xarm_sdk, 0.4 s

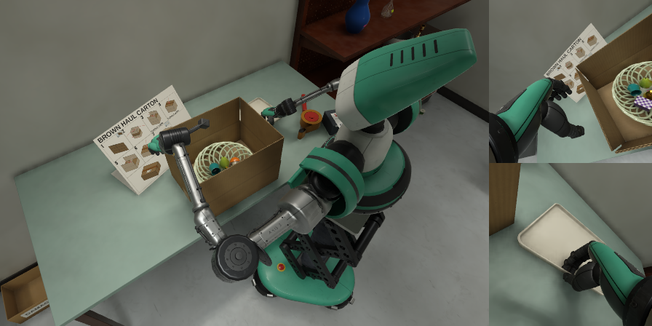R 505 -227 17, 2 0 -100, 99 -12 2, 0, tips 16 36 124, 26 49 123, 6 49 124, -10 40 62, -21 39 56. L 470 365 359, 1 0 -100, -99 17 -1, 75, tips 15 -1 125, 21 -92 125, 4 -91 126, -13 -93 121, -27 -94 107. Base. Camera -81 662 1104, 38 -46 -80, -77 -64 1
right.set_servo_cartesian([505.4, -226.7, 17.0, 179.1, -0.3, 82.9])
right.set_gripper_position(0)
right.move_thumb(15.6, 36.4, 123.6)
right.move_index(26.3, 49.0, 123.4)
right.move_middle(6.1, 49.1, 124.0)
right.move_ring(-9.6, 39.9, 62.0)
right.move_little(-20.6, 39.2, 56.2)
left.set_servo_cartesian([470.3, 365.5, 359.1, -179.4, 0.2, -99.8])
left.set_gripper_position(668)
left.move_thumb(15.0, -1.4, 124.5)
left.move_index(21.3, -92.2, 125.1)
left.move_middle(4.0, -91.5, 125.6)
left.move_ring(-12.9, -92.8, 121.3)
left.move_little(-27.1, -93.6, 107.3)
base.move(0.0, 0.0, 0.0)

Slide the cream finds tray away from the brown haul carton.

right.set_servo_cartesian([516.5, -223.0, 13.8, 179.5, -0.7, 81.5])
right.move_thumb(19.6, 69.9, 106.6)
right.move_index(19.5, 37.9, 118.1)
right.move_middle(4.4, 32.9, 114.4)
right.move_ring(-9.6, 40.3, 58.1)
right.move_little(-20.6, 39.2, 53.2)
left.set_servo_cartesian([470.8, 365.3, 358.9, -179.4, 0.2, -99.8])
left.move_thumb(15.0, -1.5, 124.5)
left.move_index(21.3, -92.4, 125.1)
left.move_middle(4.1, -91.7, 125.7)
left.move_ring(-12.9, -93.0, 121.3)
left.move_little(-27.2, -93.7, 107.2)
base.move(0.2, -0.1, 0.0)
